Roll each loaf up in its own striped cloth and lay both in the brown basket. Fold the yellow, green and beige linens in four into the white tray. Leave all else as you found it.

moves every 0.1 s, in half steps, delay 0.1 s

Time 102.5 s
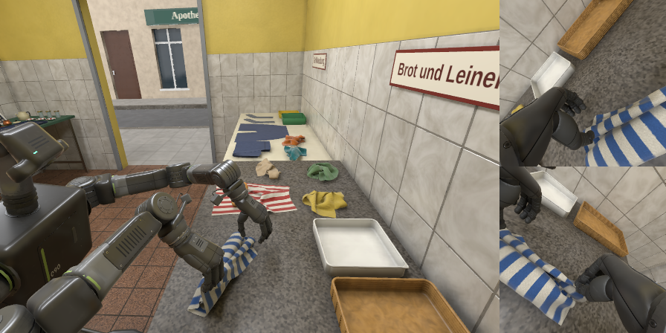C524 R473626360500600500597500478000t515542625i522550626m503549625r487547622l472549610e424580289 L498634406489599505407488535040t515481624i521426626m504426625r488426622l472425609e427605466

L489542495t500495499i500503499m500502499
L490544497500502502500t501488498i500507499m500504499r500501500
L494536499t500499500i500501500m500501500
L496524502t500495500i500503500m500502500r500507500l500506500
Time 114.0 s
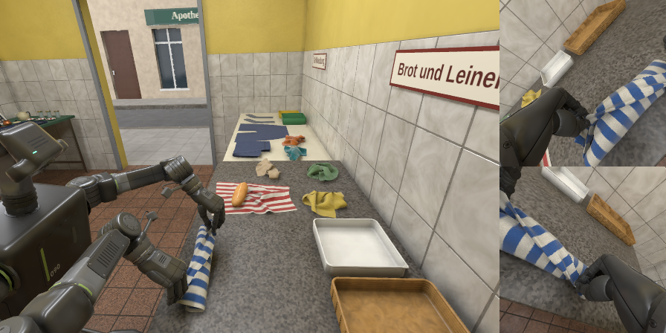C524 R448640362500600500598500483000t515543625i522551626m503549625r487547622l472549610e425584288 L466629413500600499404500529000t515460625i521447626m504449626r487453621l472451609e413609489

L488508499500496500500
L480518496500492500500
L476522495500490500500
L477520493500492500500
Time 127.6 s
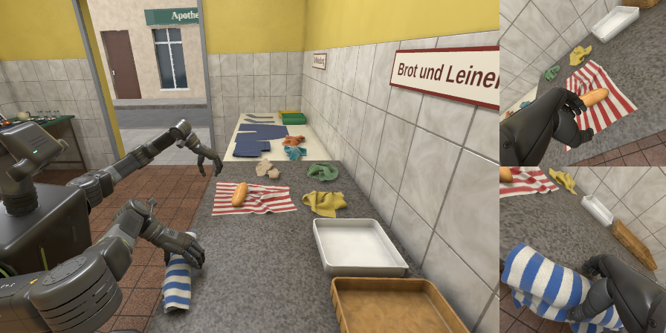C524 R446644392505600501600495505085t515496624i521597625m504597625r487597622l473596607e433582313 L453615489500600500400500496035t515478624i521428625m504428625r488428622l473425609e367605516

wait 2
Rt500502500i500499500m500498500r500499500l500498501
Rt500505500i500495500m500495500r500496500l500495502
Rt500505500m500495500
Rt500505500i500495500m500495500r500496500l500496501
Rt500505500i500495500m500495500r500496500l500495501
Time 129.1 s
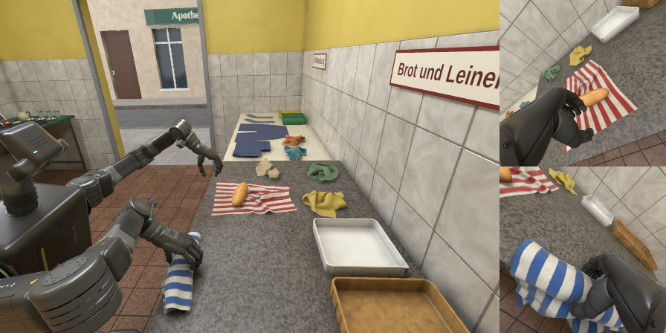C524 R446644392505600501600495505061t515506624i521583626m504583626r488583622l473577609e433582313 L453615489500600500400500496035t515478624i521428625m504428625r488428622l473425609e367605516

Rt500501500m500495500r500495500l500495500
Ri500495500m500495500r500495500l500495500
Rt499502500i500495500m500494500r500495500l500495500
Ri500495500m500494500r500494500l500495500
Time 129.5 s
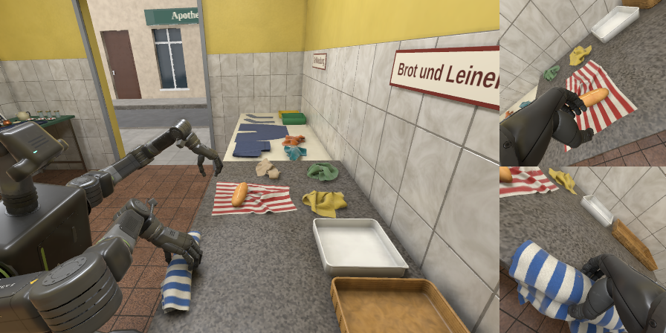C524 R446644392505600501600495505061t516502624i521579626m504578626r487578622l472571609e433582313 L453615489500600500400500496035t515478624i521428625m504428625r488428622l473425609e367605516

Ri500494500m500494500r500494500l500495500
Rt499504500m500494499r500494499l500495500
Rt499504500i500494499m500493499r500494499l500495500
Rt499503500i500493499m500493499r500494499l500494500
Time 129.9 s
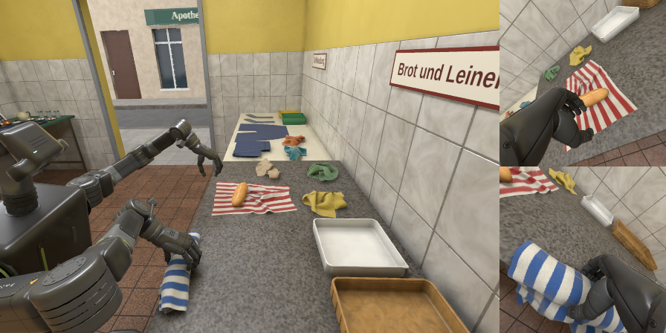C524 R446644392505600501600495505060t517500624i521576626m504575626r487574622l472566609e433582313 L453615489500600500400500496035t515478624i521428625m504428625r488428622l473425609e367605516

Rr500494500l500494500
Rt498503500m500499499r500494500l501494500
Rt497503500i500495500r501494500l501493500
Rr501493499l501493499
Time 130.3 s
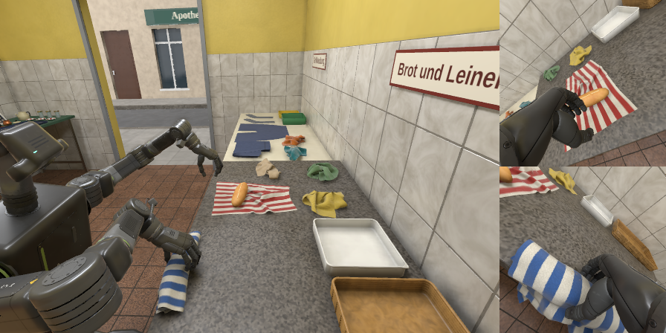C524 R446644392505600500600495505061t518497624i521573626m504573625r487570622l472562610e433582313 L453615489500600500400500496035t515478624i521428625m504428625r488428622l473425609e367605516

Rt497503500i500494500r501493499l501498499
Ri500493499r500493499
Rt496503500i500493499r500498499
Rt496506501i500496499l500508500
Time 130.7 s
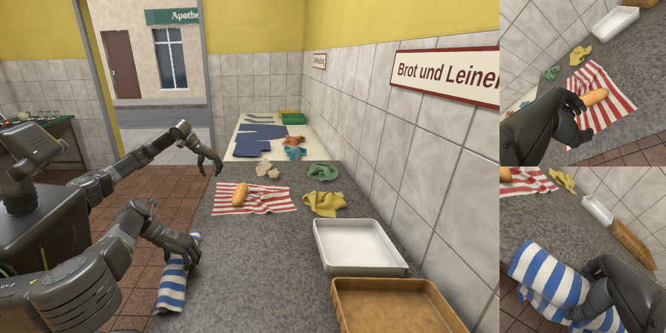C524 R446644392505600500600495505061t519495624i521571626m504573625r487568623l473560609e433582313 L453615489500600500400500496035t515478624i521428625m504428625r488428622l473425609e367605516

Rt497510501i500494499m500499500r501497499
Rt498513502i500493499m500498500
Rr500497499
Rr500497499
Rt498513501i500493498
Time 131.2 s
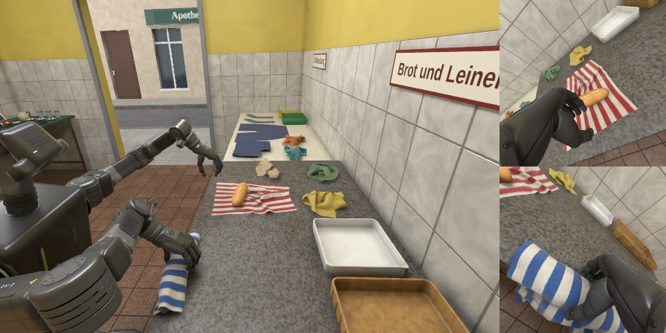C524 R446644392505600501600495505060t517496624i521571626m504571625r487569622l472568609e433582313 L453615489500600500400500496035t515478624i521428625m504428625r488428622l473425609e367605516

hold
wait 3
R502484498
R510466499
R521448496500500498500r501497499
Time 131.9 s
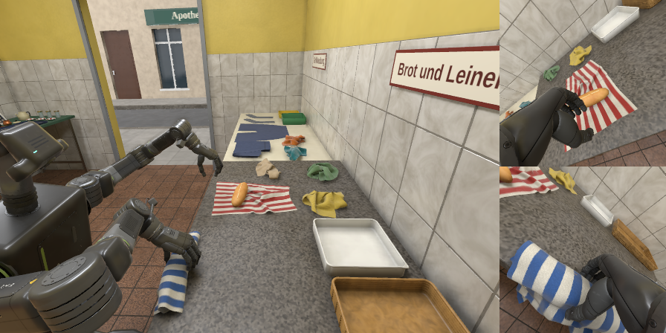C524 R446642392505600500600495505060t517496624i521571626m504571625r487569622l472568609e432580313 L454615489500600500400500496035t515478624i521428625m504428625r488428622l473425609e367605516

R529440493500502496500
R538442482501504494500e486472484
R541452472499504494500r500498499e487478474
R542458462499504492500e487486470
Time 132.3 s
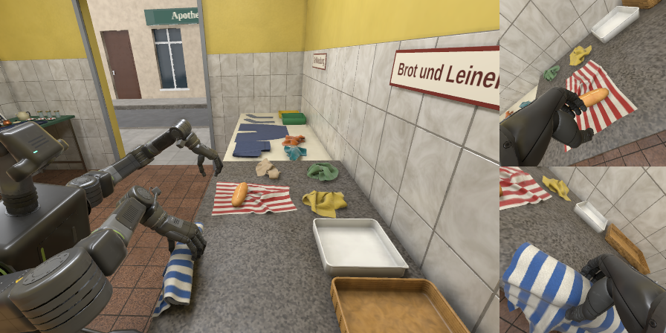C524 R453631390508600500600492503060t517496624i521571626m504571625r488569622l472568609e429575309 L453615489500600500400500496035t515478624i521428625m504428625r488428622l473425609e367605516

R545462457501504492500e486490462
R543468452501504494500
R544470450499504494500r500498499
R544474450499504492500
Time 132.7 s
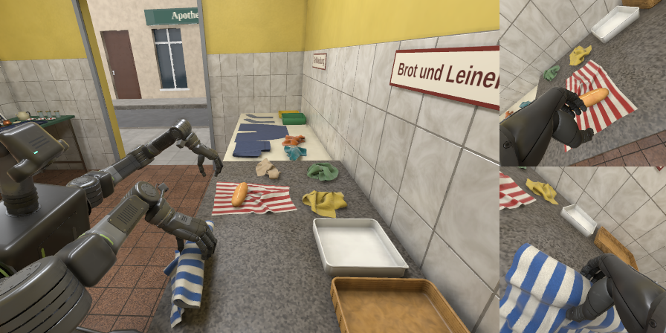C524 R464624381512599500599488500060t516496624i521572626m504572625r487570622l472568609e426574300 L453615489500600500400500496035t515478624i521428625m504428625r488428622l473425609e367605516

R542478448501504492500
R542480446501504492500r500499500 L498498498
R540480446499504494500
R538480444499504494500
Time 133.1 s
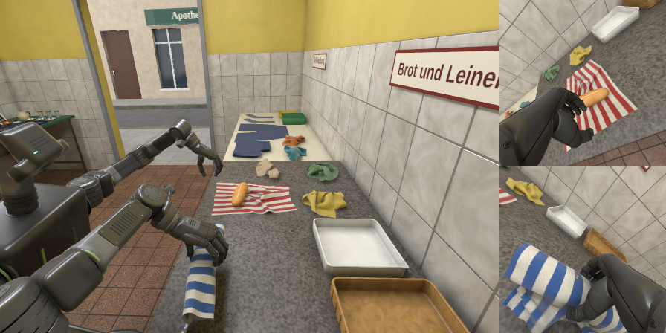C524 R473620370518598499598482498060t516496624i521572626m504572625r487570622l472568609e423575292 L453615489500600500400500496035t515478624i521428625m504428625r488428622l473425609e367605516

R536482444501502492500
R537486442501502492500
R537488440499504492500
R532490443499504494500
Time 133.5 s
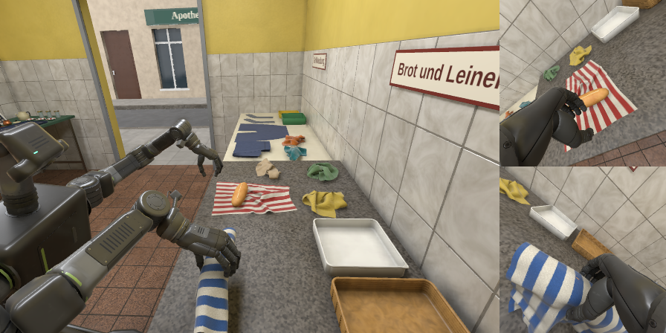C524 R482616358523597499597477496060t516496624i521572626m504572625r487570622l472568609e420577283 L453615489500600500400500496035t515478624i521428625m504428625r488428622l473425609e367605516

R526492450501502494500
R518494460500502496500
R513496469
R506496483
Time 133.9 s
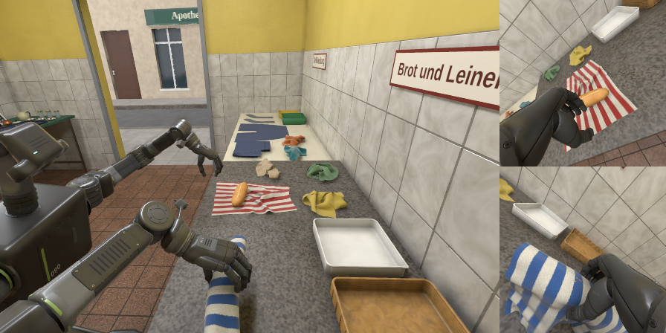C524 R488616349526597498596474494060t516496624i521572626m504572625r487570622l472568609e417579278 L453615489500600500400500496035t515478624i521428625m504428625r488428622l473425609e367605516

R501498494500500498500
hold
hold
hold
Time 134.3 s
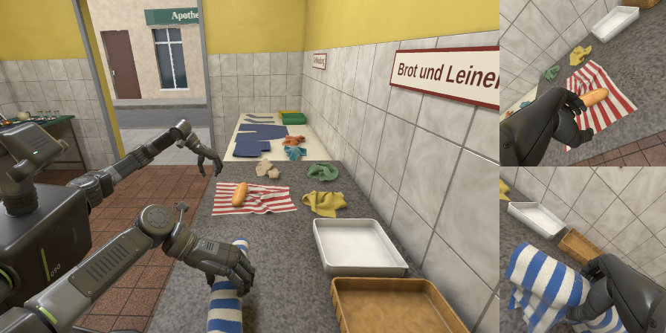C524 R489616348527596498596473494060t516496624i521572626m504572625r487570622l472568609e417579278 L453615489500600500400500496035t515478624i521428625m504428625r488428622l473425609e367605516

hold
hold
hold
hold
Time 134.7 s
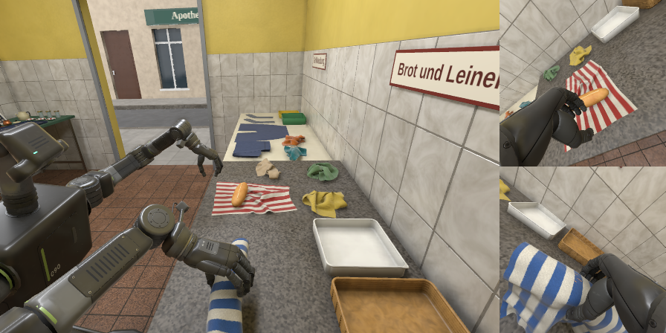C524 R489616348527596498596473494060t516496624i521572626m504572625r487570622l472568609e417579278 L453615489500600500400500496035t515478624i521428625m504428625r488428622l473425609e367605516

hold
hold
hold
B502500500
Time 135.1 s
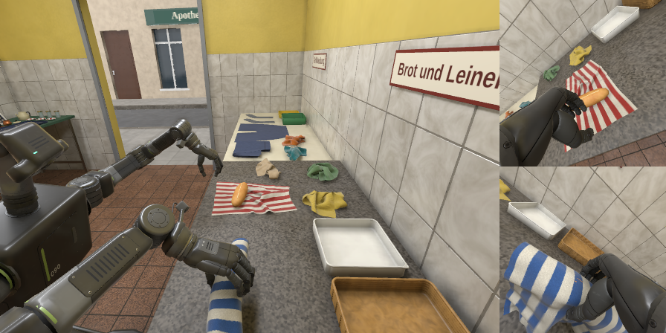C524 R489616348527596498596473494060t516496624i521572626m504572625r487570622l472568609e417579278 L453615489500600500400500496035t515478624i521428625m504428625r488428622l473425609e367605516

B504500500
B505500500
B506500500
B508500500
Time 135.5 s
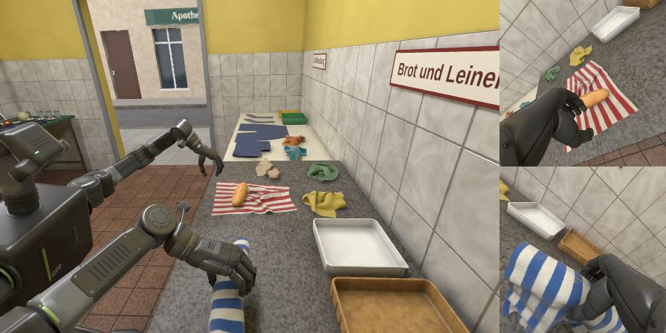C524 R490616348526596498596473494060t516496624i521572626m504572625r487570622l472568609e419579278 L455615489500600500400500496035t515478624i521428625m504428625r488428622l473425609e369605516

R496496498 B509500500
B509500500
B510500500
B510500500
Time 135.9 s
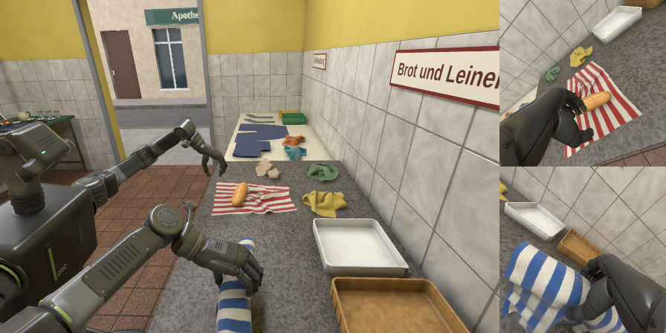C524 R494616348526596498596473494060t516496624i521572626m504572625r487570622l472568609e423579278 L459615489500600500400500496035t515478624i521428625m504428625r488428622l473425609e373605516

B510500500
B510500500
B509500500
B508500500
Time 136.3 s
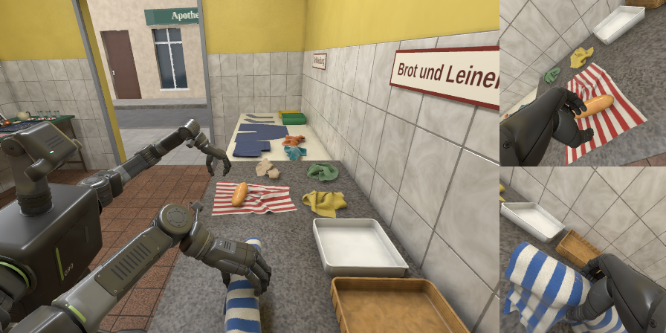C524 R499616348527596498596473494060t516496624i521572626m504572625r487570622l472568609e428579278 L464615489500600500400500496035t515478624i521428625m504428625r488428622l473425609e377605517

B507500500
B506500500
B504500500
B503500500
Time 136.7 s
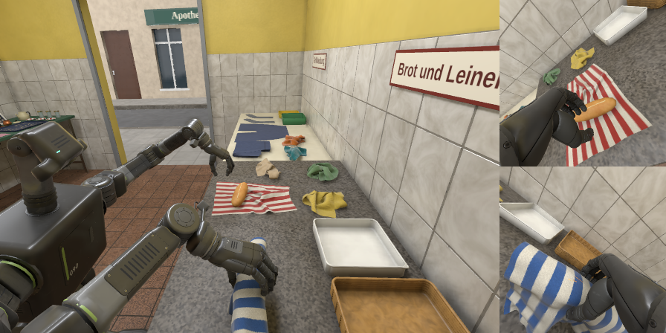C524 R502616348527596498596473494060t516496624i521572626m504572625r487570622l472568609e430579278 L466615489500600500400500496035t515478624i521428625m504428625r488428622l473425609e380605517

hold
B501500500
B502500500
B504500500
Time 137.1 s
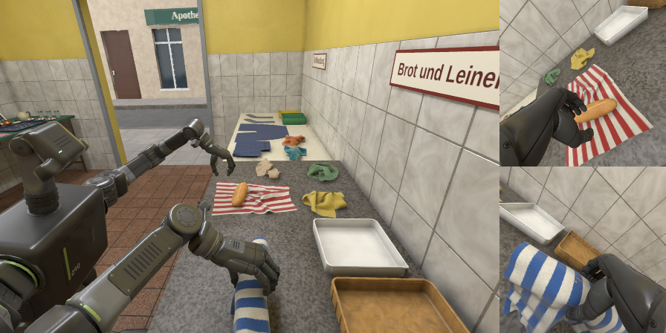C524 R502615348527596498596473494060t516496624i521572626m504572625r487570622l472568609e431579278 L467615489500600500400500496035t515478624i521428625m504428625r488428622l473425609e381605517

B505500500
B507500500
B508500500
B509500500
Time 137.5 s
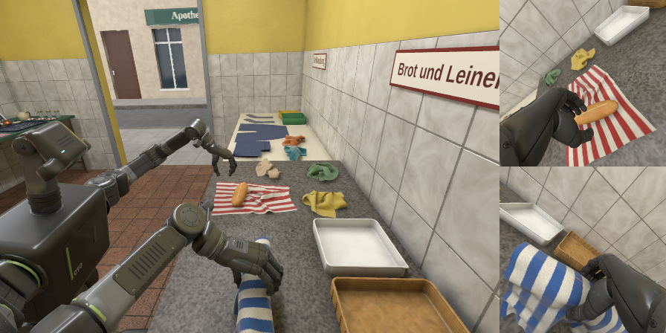C524 R505616348527596498596473494060t516496624i521572626m504572625r487570622l472568609e434579279 L470615489500600500400500496035t515478624i521428625m504428625r488428622l473425609e384605517

B509500500
B510500500
B510500500
B510500500
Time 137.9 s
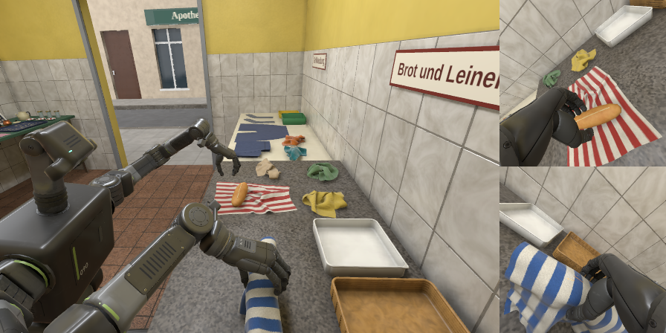C524 R509616348527596498596473494060t516496624i521572626m504572625r487570622l472568609e438579279 L474615489500600500400500496035t515478624i521428625m504428625r488428622l473425609e388605517

B510500500
B509500500
B508500500
B507500500
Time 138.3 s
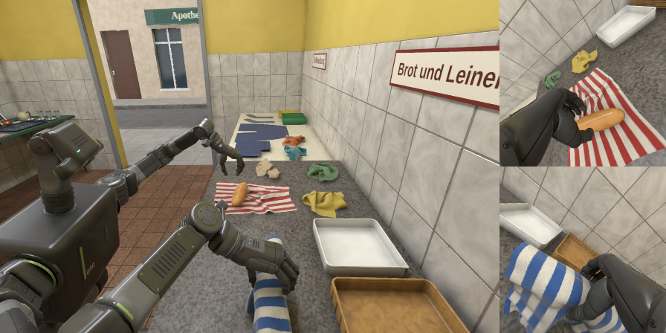C524 R513616349526596498596473494060t516496624i521572626m504572625r487570622l472568609e442579279 L478615490500600500400500496035t515478624i521428625m504428625r488428622l473425609e392605517

B506500500
B504500500
B502500500
hold
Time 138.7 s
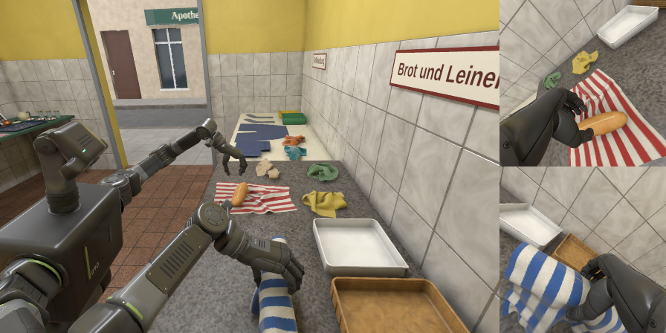C524 R515616349526596498596473494060t516496624i521572626m504572625r487570622l472568609e444579279 L480615490500600500400500496035t515478624i521428625m504428625r488428622l473425609e394605517

B501500500
B503500500
B504500500
B506500500
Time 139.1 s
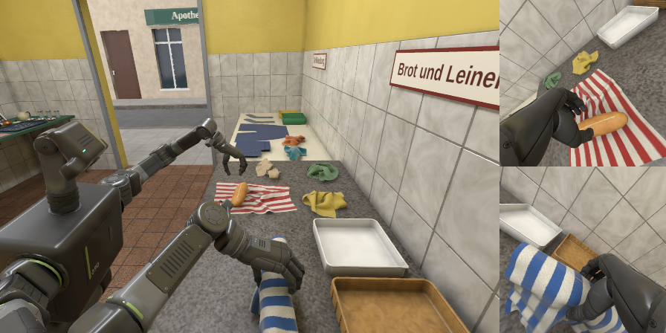C524 R516615349527596498596473494060t516496624i521572626m504572625r487570622l472568609e445579279 L481615490500600500400500495035t515478624i521428625m504428625r488428622l473425609e395605517

B507500500
B508500500
B509500499
B510500499
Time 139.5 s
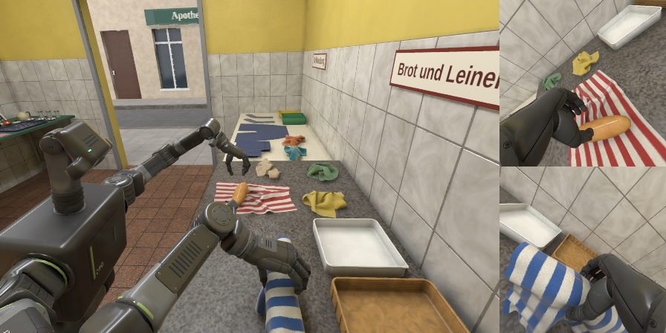C524 R519616349527596498596473494060t516496624i521572626m504572625r487570622l472568609e448579279 L484615490500600500400500496035t515478624i521428625m504428625r488428622l473425609e398605517

B510500500
B510500501
B510500500
B509500500
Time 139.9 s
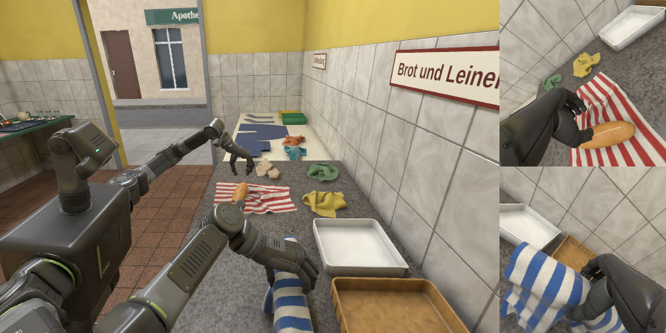C524 R524616349527596498596473494060t516496624i521572626m504572625r487570622l472568609e453579279 L489615490500600500400500496035t515478624i521428625m504428625r488428622l473425609e403605517

B508500500
B508500500
B507500500
B506500500
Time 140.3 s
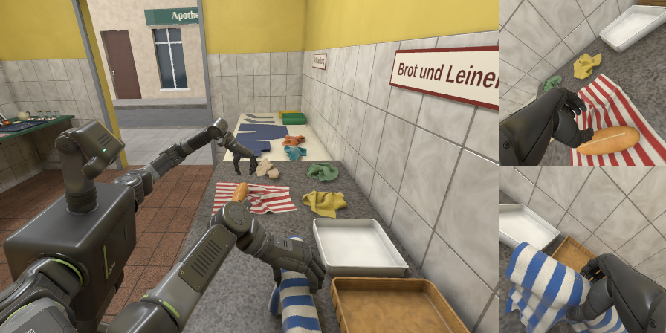C524 R527616349527596498596473494060t516496624i521572626m504572625r487570622l472568609e456579279 L492615490500600500400500496035t515478624i521428625m504428625r488428622l473425609e406605518

B504500500
hold
R496496498 B501500500
hold
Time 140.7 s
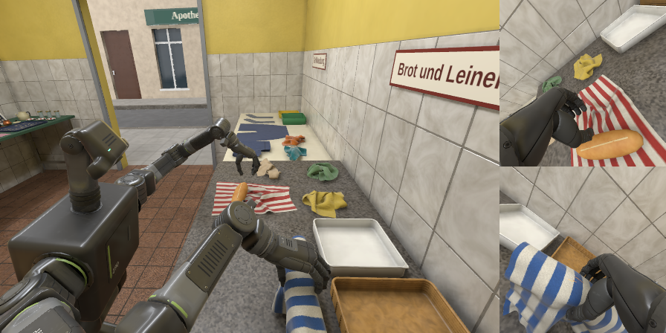C524 R529616349526596498596473494060t516496624i521572626m504572625r487570622l472568609e457579279 L494615490500600500400500496035t515478624i521428625m504428625r488428622l473425609e407605518

B502500500
B504500500
B506500500
B508500500
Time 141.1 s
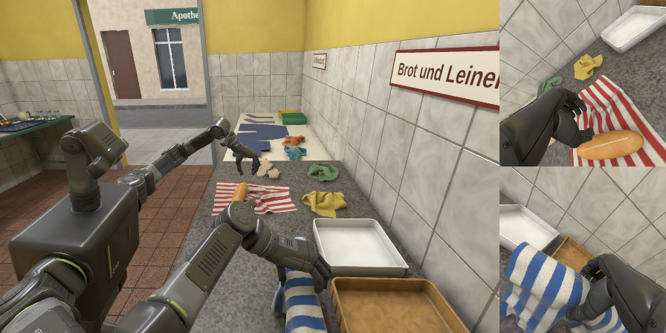C524 R530615349527596498596473494060t516496624i521572626m504572625r487570622l472568609e459579279 L495615490500600500400500496035t515478624i521428625m504428625r488428622l473425609e409605518

B509500500
B509500500
B509500500
B510500500
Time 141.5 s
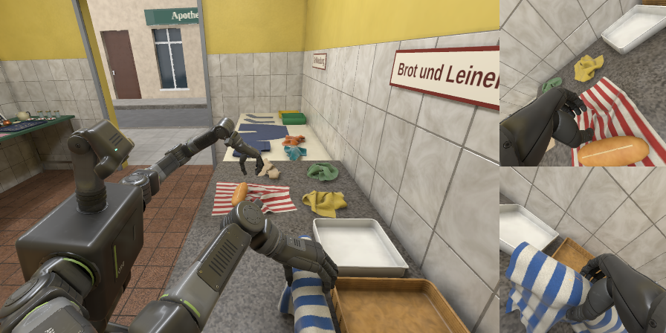C524 R534616349526596498596473494060t516496624i521572625m504572625r487570622l472568609e463579279 L499615490500600500400500496035t515478624i521428625m504428625r488428622l473425609e413605518

B510500500
B510500500
B510500500
B509500500
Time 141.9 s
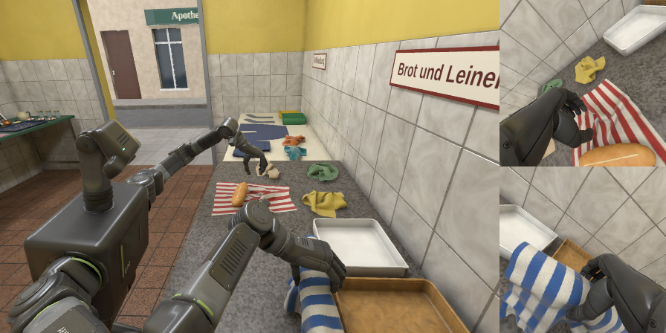C524 R538616349527596498596473494060t516496624i521572625m504572625r487570622l472568609e467579280 L503615491500600500400500496035t515478624i521428625m504428625r488428622l473425609e417605518

B508500500
B507500500
B505500500
B504500500
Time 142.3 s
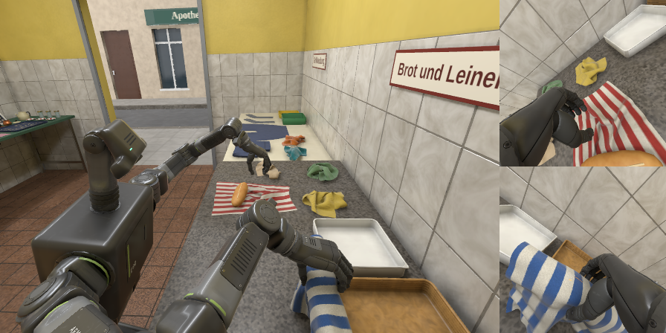C524 R542616349527596498596473494060t516496624i521572625m504572625r487570622l472568609e470579280 L507615491500600500400500496035t515478624i521428625m504428625r488428622l473425609e420605518

hold
hold
B502500500
B504500500
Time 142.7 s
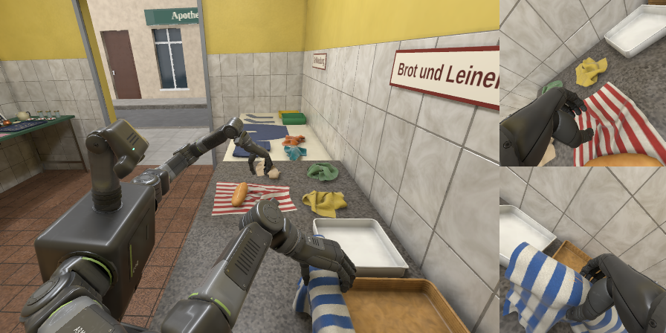C524 R542616349527596498596473494060t516496624i521572625m504572625r487570622l472568609e471579280 L507615491500600500400500496035t515478624i521428625m504428625r488428622l473425609e421605518

B504500500
hold
hold
hold
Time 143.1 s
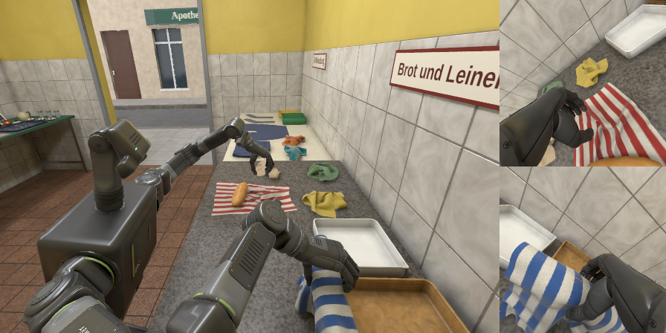C524 R544616350526596498596474494060t516496624i521572625m504572625r487570622l472568609e472579280 L509616491499600500400499496035t515478624i521428625m504428625r488428622l473425609e422605518

R496496498 L496496498
hold
hold
hold
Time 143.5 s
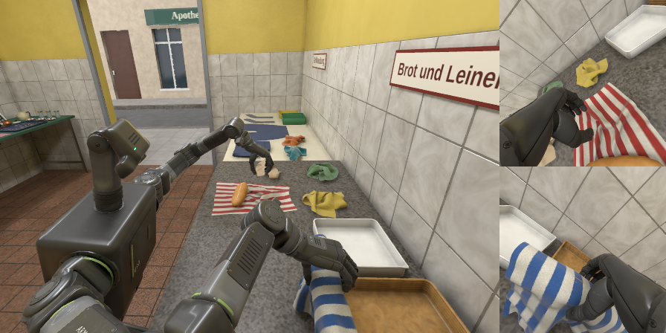C524 R544616349527596498596473494060t516496624i521572625m504572625r487570622l472568609e472579280 L509615491500600500400500496035t515478624i521428625m504428625r488428622l473425609e422605518

hold
hold
hold
hold
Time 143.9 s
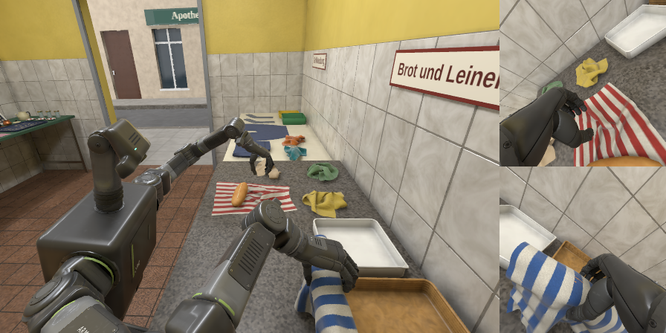C524 R544616350527596498596473494060t516496624i521572625m504572625r487570622l472568609e472579280 L509615491500600500400500496035t515478624i521428625m504428625r488428622l473425609e422605518

hold
hold
hold
hold
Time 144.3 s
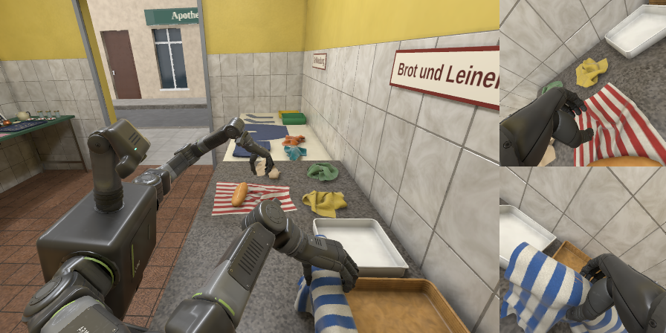C524 R544616349527596498596473494060t516496624i521572625m504572625r487570622l472568609e472579280 L509615491500600500400500496035t515478624i521428625m504428625r488428622l473425609e422605518

hold
hold
hold
hold
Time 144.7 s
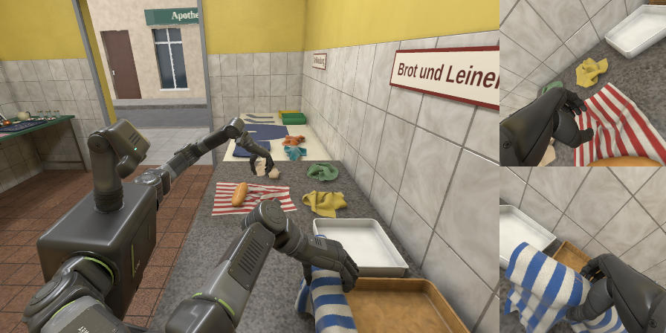C524 R544616349527596498596473494060t516496624i521572625m504572625r487570622l472568609e472579280 L509615491500600500400500496035t515478624i521428625m504428625r488428622l473425609e422605518

hold
hold
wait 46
R498496496
R508494485
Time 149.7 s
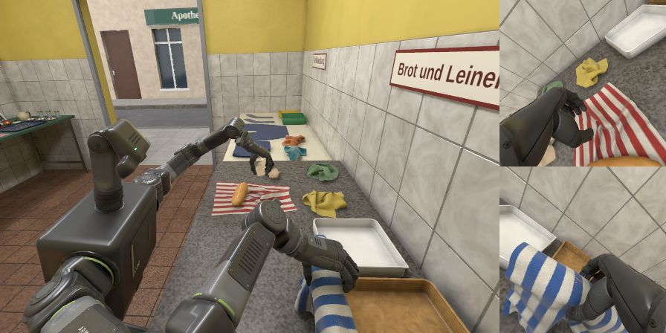C524 R544616349527596498596473494060t516496624i521572625m504572625r487571622l472568609e472579280 L509615491500600500400500496035t515478624i521428625m504428625r488428622l473425609e422605518

R517492472500500498500
R529490459
R538488450500500496500
R544488446
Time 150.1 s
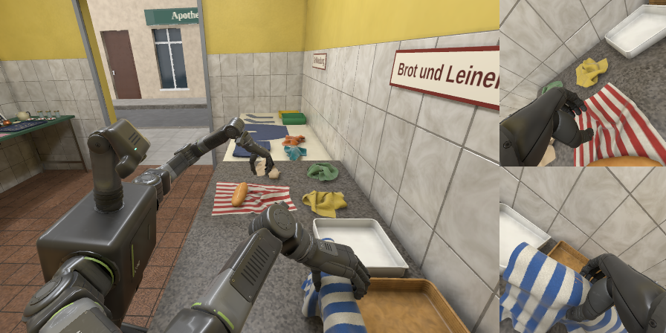C524 R550614342528596498596472494060t516496624i521572625m504572625r487571622l472568609e470581277 L509615491500600500400500496035t515478624i521428625m504428625r488428622l473425609e422605518

R546490449500498496500
R549492453498498496500
R551494453499500494500
R553494458501500494500
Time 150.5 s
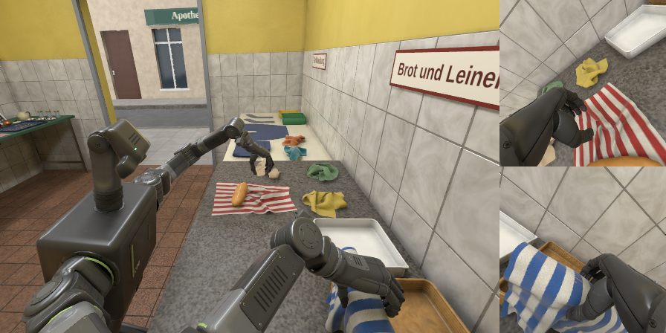C524 R561613332531595498595469495060t516496624i521572625m504572625r487571622l472568609e470584275 L509615491500600500400500496035t515478624i521428625m504428625r488428622l473425609e422605518

R555496460
R558494466500500496500
R561496473499500494500
R563498479499498492500
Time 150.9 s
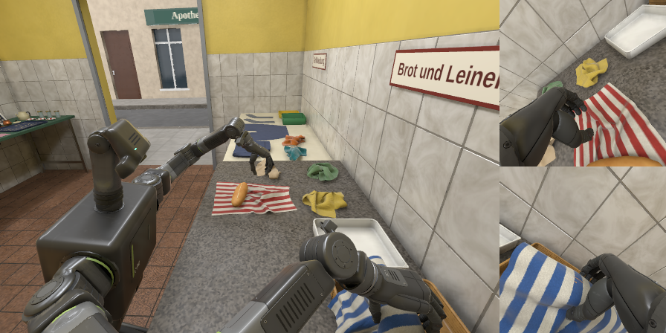C524 R574613325533594498594467495060t516496624i521572625m504572625r487571622l472568609e473586278 L509615491500600500400500496035t515478624i521428625m504428625r488428622l473425609e422605518

R564498483
R564502487501500494500
R564502489501502492500
R564506489499502492500
